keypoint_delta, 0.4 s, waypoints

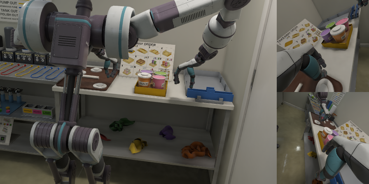R 311 510 1540, 0 100 -1, -74 0 68, 82, tips 21 7 153, 30 109 155, 6 109 155. L -156 553 1755, 1 100 2, -76 2 -64, 8, tips 22 -40 153, 30 -69 155, 6 -69 155. Base. Camera 1452, 2 35 93, 100 -6 0

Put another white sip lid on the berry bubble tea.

R500500500504501497497501503t500500500i500500500m500500500 L499498500497499497504499503t500501500i500492500m500492500 B500500500
